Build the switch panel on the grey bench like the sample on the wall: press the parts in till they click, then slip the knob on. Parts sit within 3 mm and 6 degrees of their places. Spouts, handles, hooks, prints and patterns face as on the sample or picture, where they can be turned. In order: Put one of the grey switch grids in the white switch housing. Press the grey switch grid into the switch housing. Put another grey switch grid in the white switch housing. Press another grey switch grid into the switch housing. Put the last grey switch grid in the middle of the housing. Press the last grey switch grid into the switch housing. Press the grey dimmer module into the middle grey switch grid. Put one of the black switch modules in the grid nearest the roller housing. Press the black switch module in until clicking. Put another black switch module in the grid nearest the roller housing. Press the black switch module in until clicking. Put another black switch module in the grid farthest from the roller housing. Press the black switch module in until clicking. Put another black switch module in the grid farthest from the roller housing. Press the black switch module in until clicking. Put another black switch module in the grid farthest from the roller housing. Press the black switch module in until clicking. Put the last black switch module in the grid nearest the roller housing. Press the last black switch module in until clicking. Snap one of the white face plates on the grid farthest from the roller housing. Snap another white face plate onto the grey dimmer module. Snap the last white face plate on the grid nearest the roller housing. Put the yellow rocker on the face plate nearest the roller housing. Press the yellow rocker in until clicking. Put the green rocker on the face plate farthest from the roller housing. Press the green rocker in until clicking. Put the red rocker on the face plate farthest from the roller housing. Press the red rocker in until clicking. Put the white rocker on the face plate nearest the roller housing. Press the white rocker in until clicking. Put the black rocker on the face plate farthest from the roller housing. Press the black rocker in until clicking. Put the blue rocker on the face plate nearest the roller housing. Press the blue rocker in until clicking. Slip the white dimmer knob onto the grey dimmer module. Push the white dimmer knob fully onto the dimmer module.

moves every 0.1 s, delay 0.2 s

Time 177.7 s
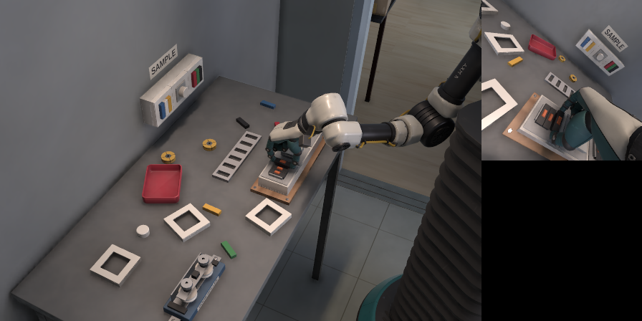C543 R527743510500600500411500545027t516517624i515572625m507545563r490543556l478541551e623718520

R501502499
R501500499
hold
hold
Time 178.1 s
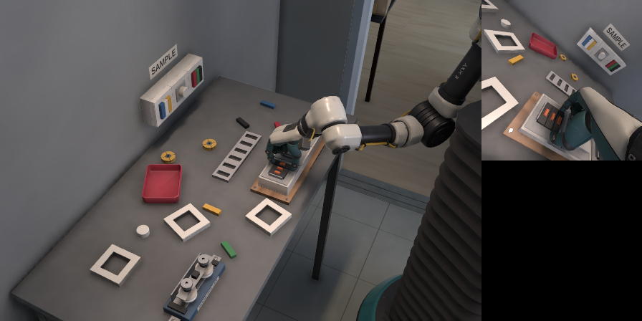C543 R527744510500600500411500545026t516517624i515572625m507545563r490543556l478541551e624718520

Rt501512498i502487497
Rt500504499i500495499
Rt500499500i500501500
Rt500497500i500503500
Rt500495500i500505500
Rt500492500i500511500m500499504r500499502l501498502
Rt500496500i500511500m500500506r500498506l501498505
Rt500499500i501509500m500500506r500499504l500499504
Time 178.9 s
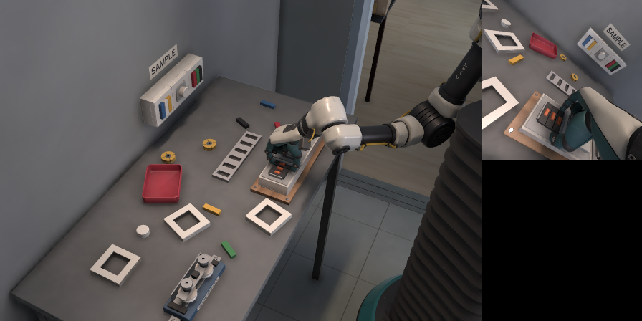C543 R528745510500600500411500545035t515511624i515578625m507544564r490543556l478541551e624719520

Ri501502500m500500506r500499506l500501504
Ri500498500m500499505r500499505l500500504
R501496500r500499505l501499504
R501489500r500500502
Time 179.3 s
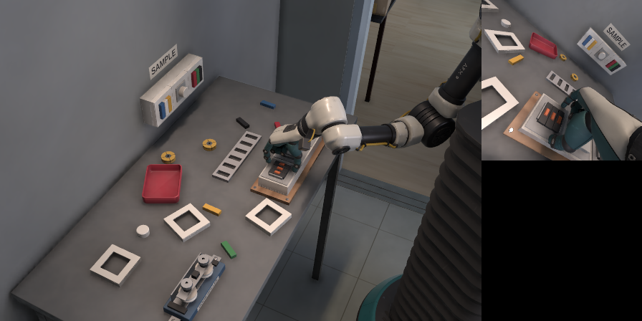C543 R527745510500600500411500545040t515510624i515585625m507544572r490540564l478540557e624719520

R499483500i500499500r500500501
R492484503m500500501
R484490507
R481499509
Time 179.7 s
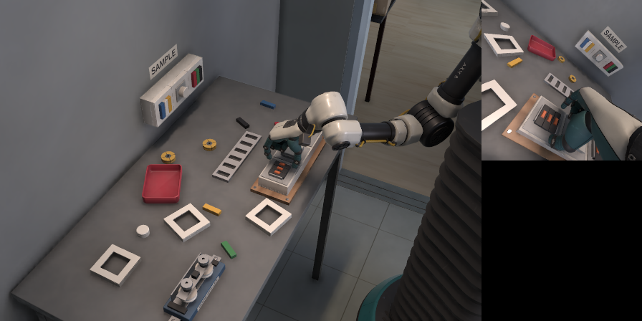C543 R527740510500600500411500545039t515510624i515584625m507543574r490540566l479539559e623718520

R483504508
R491508505
R499509502
R504511500
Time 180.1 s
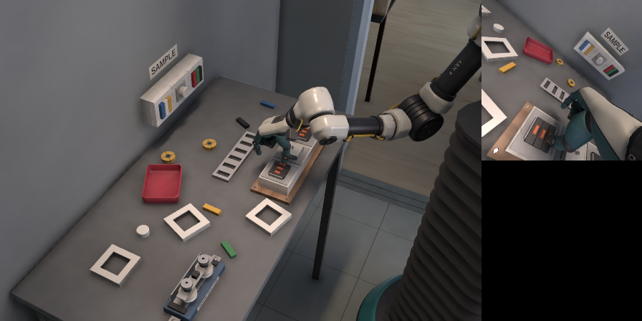C543 R519741514500600500411500545039t515510624i515583625m507543574r490540566l479539559e616715523

R505516500500500500500t500502500
R504517500
Rt500502501
hold
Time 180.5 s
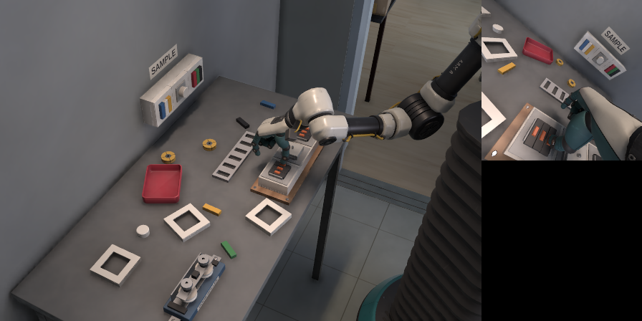C543 R520742514500600499411500545038t515510624i515583625m507543574r490540566l479539559e616715524

hold
R504516500
R504511500t500489501i500511500
R504501499t501480500i500519500
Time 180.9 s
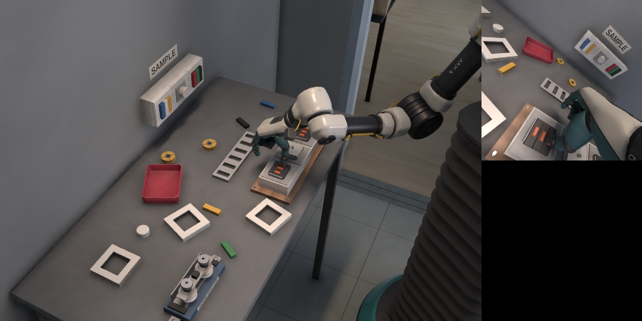C543 R519742514501600498411501545038t515510624i515583625m507543574r490540566l479539559e615715524

R503494491502502501500t500475497i500517499
R502489476502504502500t500476494i500511498
R500489463501506502500t499492498
R500497454501508501500t499500500
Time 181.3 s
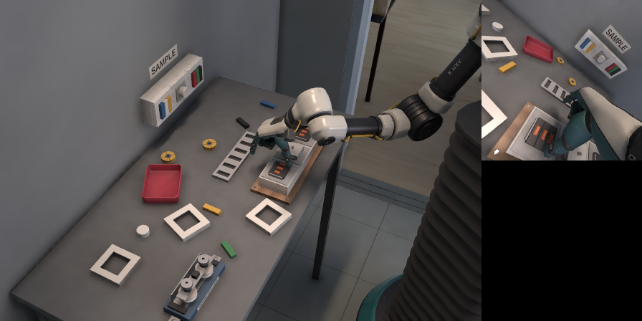C543 R520741512501600499412501547069t516490623i515603625m507543574r490540566l479539559e616716523

R499505451500509500500t500505502
R498511451500509500500
R498515453500509500500
R499517455500508501500
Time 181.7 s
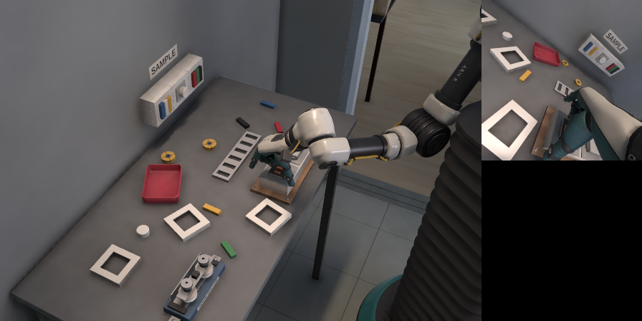C543 R519741494501600500417501556073t515487623i515605624m507543574r490540566l479539559e614713504

R500516463500507501500
R500514475500505500500
R500509486
R501504494
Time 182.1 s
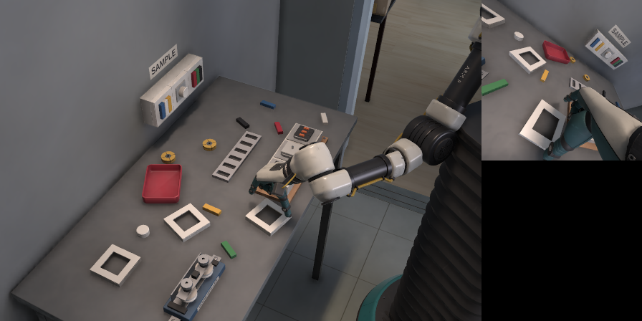C543 R518749477500600500424500565071t515488623i515605624m507543574r490540566l479539559e612707491

hold
hold
hold
hold
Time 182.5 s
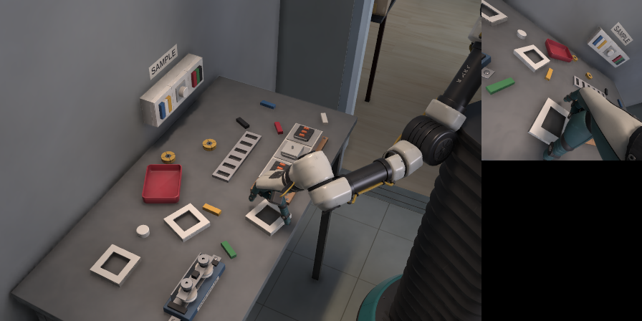C543 R518751474500600500425500566071t515488623i515605624m507543574r490540566l479539559e611705488

R501498501
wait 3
Ri501501500
Ri503501500m499501509
Ri505501500m498512532
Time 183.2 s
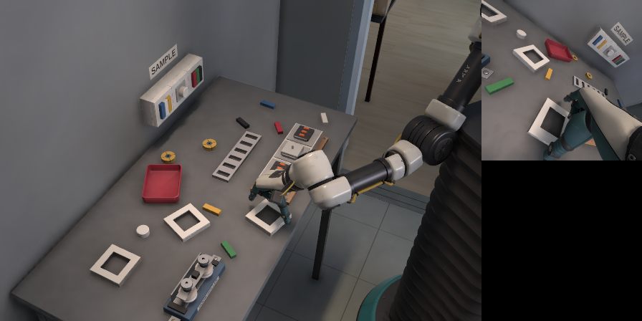C543 R518751475501600500425500566071t515488623i515605624m507543574r490540566l479539559e611705489

Ri507500501m499534546
Ri506500500m500554537
Rm502548518
Rm501530503
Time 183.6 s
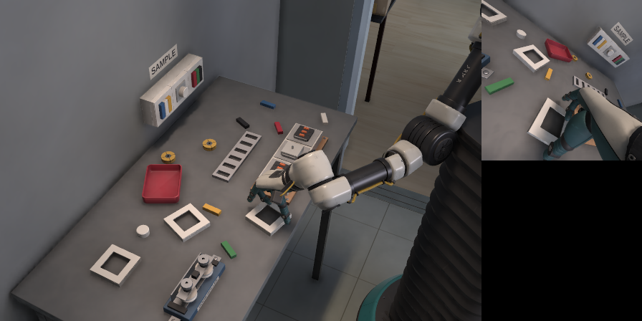C543 R518751475501600500425500566082t515488623i522605624m505565617r490540566l479539559e611705489

hold
Rm500505499
R501501499
R501507500
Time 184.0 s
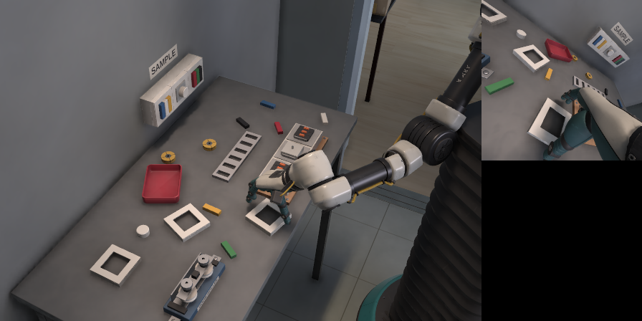C543 R518751475501600500425500566096t515488623i524606624m506605625r490540566l479539559e611705489

R501511500
R501512500500501501500
R501509500
hold
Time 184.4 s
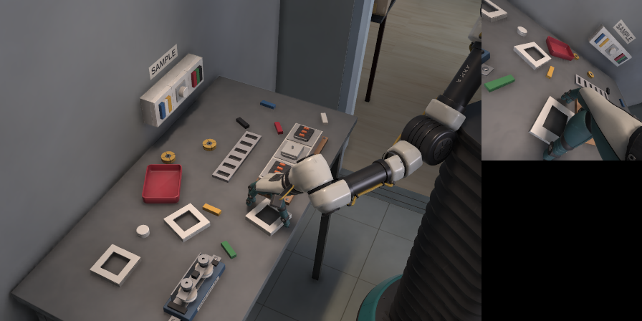C543 R518754475500600500425500566096t515488623i524606624m506606625r490540566l479539559e611705489

hold
hold
Rt500510501i500485501m500489500
Rt500511501i500483501m500488500
Rt500514501i500486501m500488500
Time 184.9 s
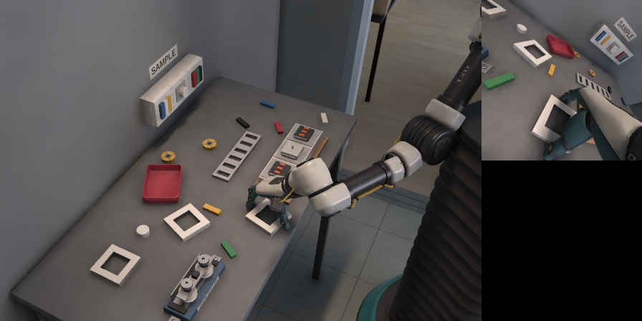C543 R518756475500600500425500567096t515488623i524606624m506606625r490540566l479539559e611705489

Rt500503500i500499500m500499500
Rt500509502i499496501m500499500r500500499l500500499
Rt501518502i499490501m500494500r500500497l500500498
Rt501524501i499486501m500490500l501500497
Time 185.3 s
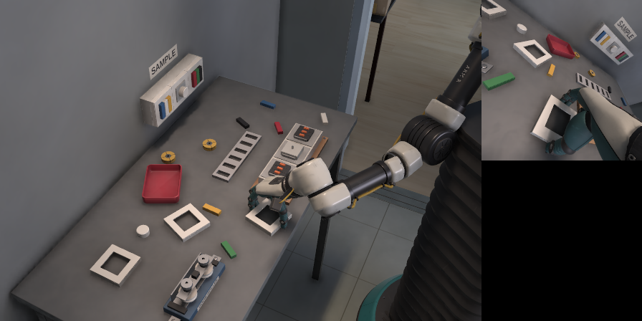C543 R518756475500600500425500567082t515497624i524593625m506594625r490540566l479539559e611705489

Rr500500497
Rt501524500i499485500m500490499r500500497l501501497
Rr500500497
Rr500500497l500500498
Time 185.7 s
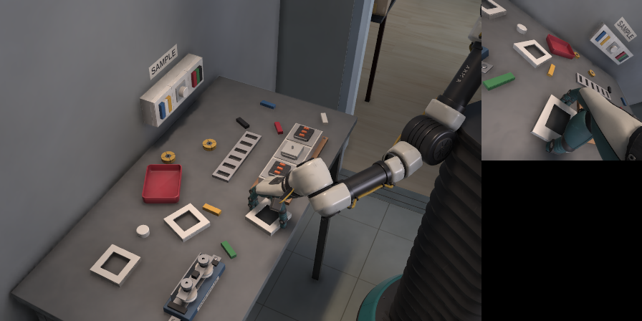C543 R518756475500600500425500567079t515499625i524593625m506594625r490540562l479539556e611705489

Rt502524500r500501497l500500498
hold
R501497499
R502488501m500491500r500501498l500501499
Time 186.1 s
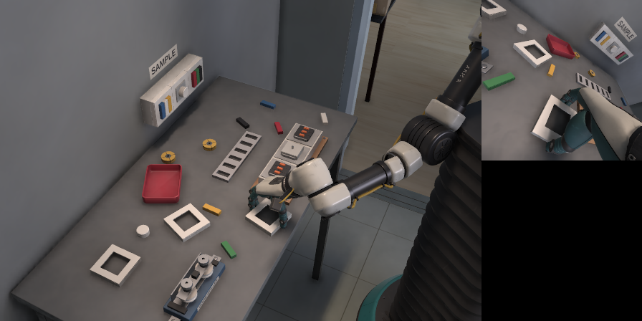C543 R518756475500600500425500567079t515499625i524592625m506593625r490540559l479539553e611705489

R503476503500499500500
R506465513500498500500
R511459524500497500500r499501499l500501499
R515461536500497500500
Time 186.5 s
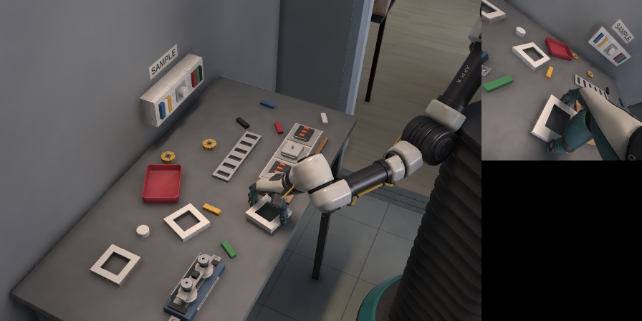C543 R518752476500600500425500566079t515499625i524593625m506593625r490541557l478540552e612706489

R518467543500496500500
R519475547500495500500
R520480549501495500500
R520484549501495499500
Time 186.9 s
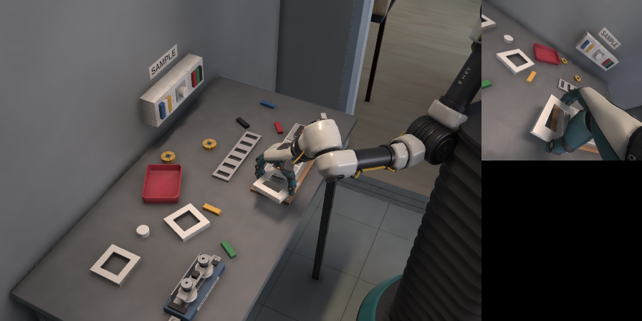C543 R524736491499600499421500562079t515499625i524593625m506593625r490542556l478541551e618713501

R521488550500495499500
R521492551500495500500
R521495551500495500500
R521499552500494500500
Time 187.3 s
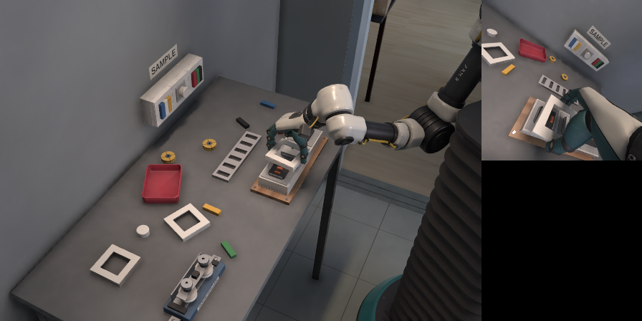C543 R531731510500600500418500557079t515499625i524593625m506593625r490542556l478541551e621717516

R521503551501494500500
R520509548501495500500
R518514542500496500500
R512516528500497500500
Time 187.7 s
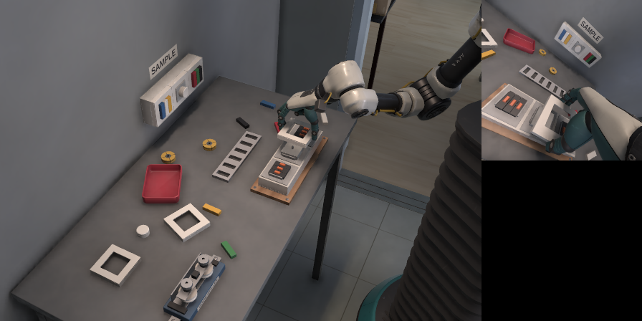C543 R541732534500600500413500549079t515499625i524593625m506593625r490542556l478541551e631711560

R507515514500498500500
R502510503
hold
hold
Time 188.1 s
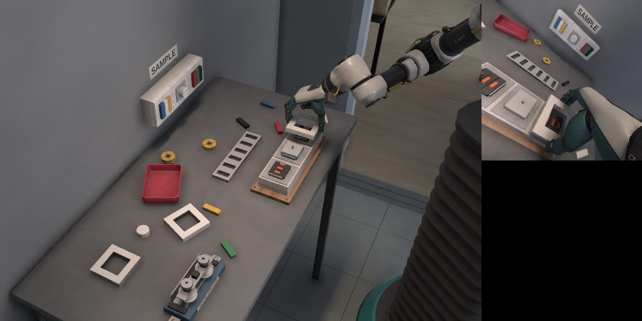C543 R545738544500600500411500545079t515499625i524593625m506593625r490542556l478541551e635701577

R500499500
R500499500
hold
hold
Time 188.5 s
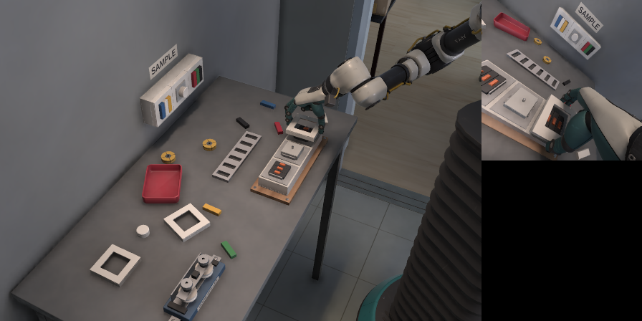C543 R545739545500600500411500545079t515499625i524593625m506593625r490542556l478541551e636700577

hold
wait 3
R499499498
hold
hold
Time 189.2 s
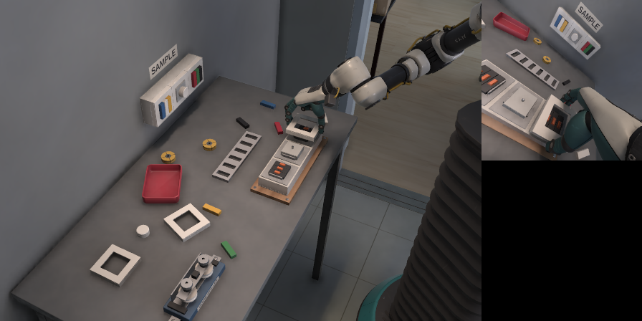C543 R545739545500600500411500545079t515499625i524593625m506593625r490542556l478541551e636701577

R500499498
hold
hold
hold
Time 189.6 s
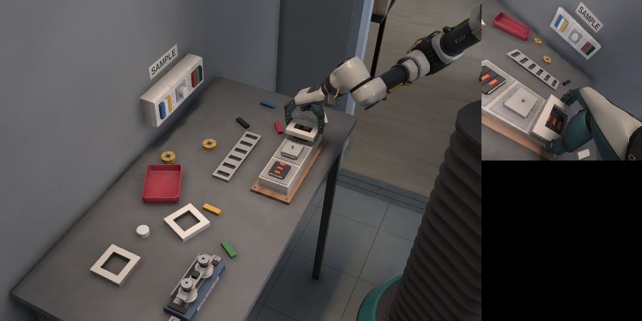C543 R545739544500600500411500545079t515499625i524593625m506593625r490542556l478541551e636701576

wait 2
R499504499500501500500
R499509499
R500512499500501499500
R501511498
R500507498
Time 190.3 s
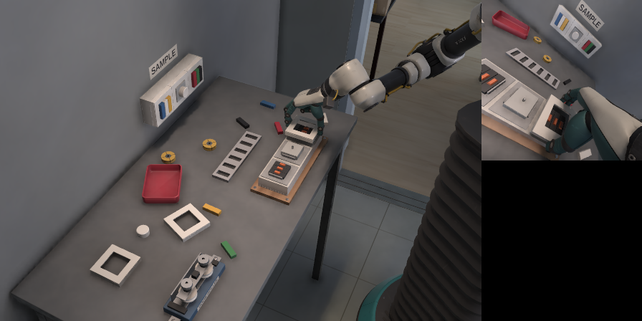C543 R545741544500600500411500546079t515499625i524593625m506593625r490542556l478541551e636703574

hold
R500499499
hold
hold
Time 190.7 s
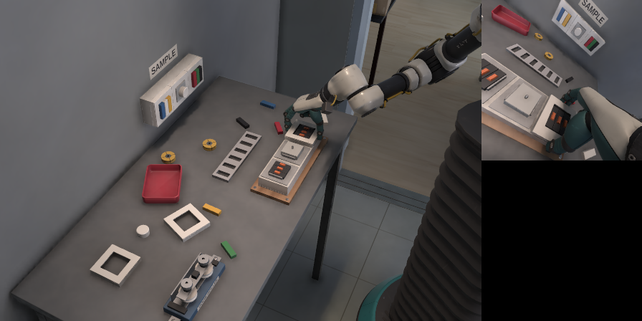C543 R545745544500600500411501546079t515499625i524593625m506594625r490542556l478541551e638705571

R501504500t503529499i498482500m500487499r500501499
R502510501t503531499i498481500
R503514501
R504518502
R503518502t501532499i499483501
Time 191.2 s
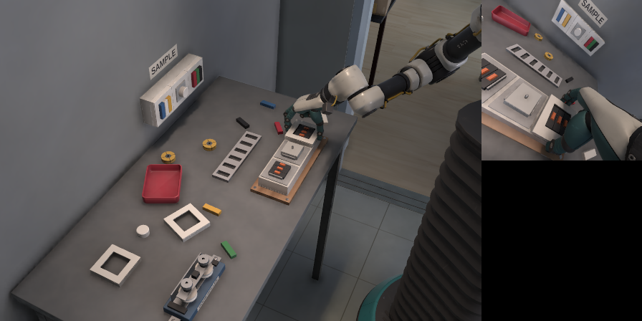C543 R545745544499600500411499546079t516499625i524592625m506593625r490543556l478541551e638705571

hold
hold
R501505500
R500495499
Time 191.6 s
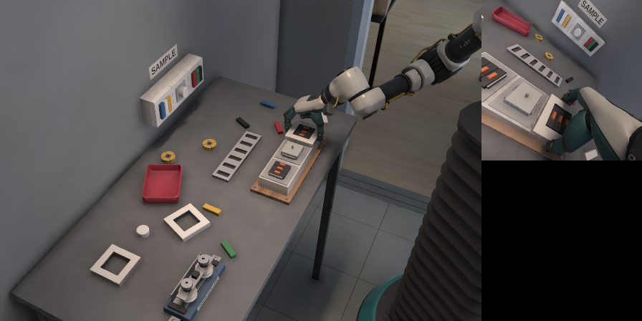C543 R545746544498600500411498546079t516499625i524593625m506593625r490543556l478541551e639706571

R499495498
R500496498
R501496498
hold
